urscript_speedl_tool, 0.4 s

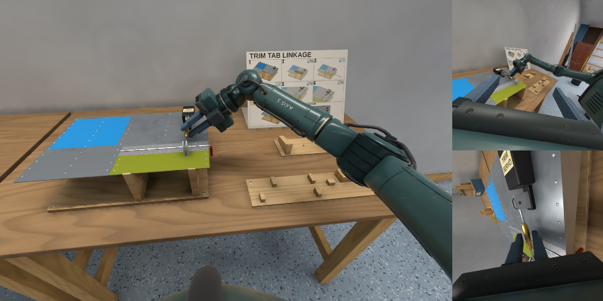R -107 304 454, -81 58 -9, 58 81 6, 19. L -320 132 156, 76 7 64, 64 -1 -76, 110. Base. Head -5 40. Camera 447, 0 64 77, 100 0 0

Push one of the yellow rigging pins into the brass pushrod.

speedl(in_tool([-0.001, 0.002, -0.034, -0.01, 0.00, 0.00]), a=5) # right
rq_move(196) # right
speedl(in_tool([0.000, 0.000, 0.000, 0.00, 0.00, 0.00]), a=5) # left
rq_move(0) # left
set_base([0.000, 0.000, 0.000])
set_head([0.00, 0.00])
